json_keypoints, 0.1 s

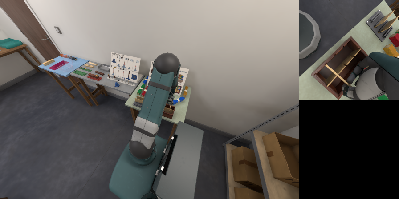R 33 -470 145, -60 -12 -79, 80 2 -60, 0, tips 16 47 120, 19 59 109, 6 43 74. Base. Head -64 50. Camera -26 104 855, 28 -58 -77, -90 -44 0
{"arm": {"points": [104.4, -456.3, 239.7, 24.6, -470.6, 150.6, 40.5, -470.3, 138.6], "thumb": [16.1, 46.9, 120.1], "index": [18.7, 58.6, 108.8], "middle": [6.5, 43.4, 74.4]}, "base": [0.0, 0.0, 0.000], "head": [-1.117, 0.874]}

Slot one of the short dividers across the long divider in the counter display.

{"arm": {"points": [104.5, -459.2, 234.2, 24.3, -470.8, 145.2, 40.2, -471.0, 133.1], "thumb": [17.4, 55.2, 116.2], "index": [19.0, 55.9, 108.3], "middle": [6.5, 43.4, 74.5]}}
